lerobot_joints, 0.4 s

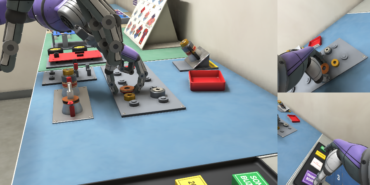R joints 44 118 17 118 107 -67 35, 450 -316 210, 0 0 -100, 100 0 0, 96, tips 15 -12 123, 21 106 124, 4 106 125, -13 107 122. L joints 131 39 -93 106 60 -75 70, 598 101 16, 0 0 -100, -100 1 0, 40, tips 15 -19 124, 24 -74 126, 7 -75 126, -10 -43 57. Torso joints 278. Base. Camera 457 -709 302, 20 92 -34, 97 -22 -4
{"right_j1.pos": 44.5, "right_j2.pos": 118.3, "right_j3.pos": 17.0, "right_j4.pos": 117.7, "right_j5.pos": 106.9, "right_j6.pos": -66.9, "right_j7.pos": 35.3, "right_grip.pos": 100, "right_thumb_x.pos": 14.9, "right_thumb_y.pos": -12.0, "right_thumb_z.pos": 123.1, "right_index_x.pos": 21.1, "right_index_y.pos": 105.6, "right_index_z.pos": 124.2, "right_middle_x.pos": 3.9, "right_middle_y.pos": 106.3, "right_middle_z.pos": 125.3, "right_ring_x.pos": -12.5, "right_ring_y.pos": 106.7, "right_ring_z.pos": 121.6, "left_j1.pos": 131.4, "left_j2.pos": 39.4, "left_j3.pos": -93.5, "left_j4.pos": 105.6, "left_j5.pos": 59.8, "left_j6.pos": -74.7, "left_j7.pos": 70.4, "left_grip.pos": 42, "left_thumb_x.pos": 14.9, "left_thumb_y.pos": -19.1, "left_thumb_z.pos": 123.8, "left_index_x.pos": 24.0, "left_index_y.pos": -73.9, "left_index_z.pos": 125.7, "left_middle_x.pos": 7.0, "left_middle_y.pos": -74.9, "left_middle_z.pos": 125.6, "left_ring_x.pos": -10.1, "left_ring_y.pos": -42.5, "left_ring_z.pos": 57.1, "t1.pos": 278.3, "forward.pos": 0.0, "left.pos": 0.0, "turn_left.pos": 0.0}

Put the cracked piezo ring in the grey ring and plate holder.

{"right_j1.pos": 44.5, "right_j2.pos": 118.3, "right_j3.pos": 17.0, "right_j4.pos": 117.7, "right_j5.pos": 106.9, "right_j6.pos": -66.9, "right_j7.pos": 35.3, "right_grip.pos": 100, "right_thumb_x.pos": 14.9, "right_thumb_y.pos": -12.0, "right_thumb_z.pos": 123.1, "right_index_x.pos": 21.1, "right_index_y.pos": 105.6, "right_index_z.pos": 124.2, "right_middle_x.pos": 3.9, "right_middle_y.pos": 106.3, "right_middle_z.pos": 125.3, "right_ring_x.pos": -12.6, "right_ring_y.pos": 106.7, "right_ring_z.pos": 121.6, "left_j1.pos": 131.4, "left_j2.pos": 39.4, "left_j3.pos": -93.5, "left_j4.pos": 105.6, "left_j5.pos": 59.8, "left_j6.pos": -74.7, "left_j7.pos": 70.4, "left_grip.pos": 50, "left_thumb_x.pos": 15.0, "left_thumb_y.pos": -15.7, "left_thumb_z.pos": 123.8, "left_index_x.pos": 24.0, "left_index_y.pos": -78.3, "left_index_z.pos": 125.6, "left_middle_x.pos": 6.0, "left_middle_y.pos": -77.9, "left_middle_z.pos": 125.6, "left_ring_x.pos": -10.1, "left_ring_y.pos": -40.1, "left_ring_z.pos": 65.5, "t1.pos": 278.4, "forward.pos": 0.1, "left.pos": 0.0, "turn_left.pos": 0.0}
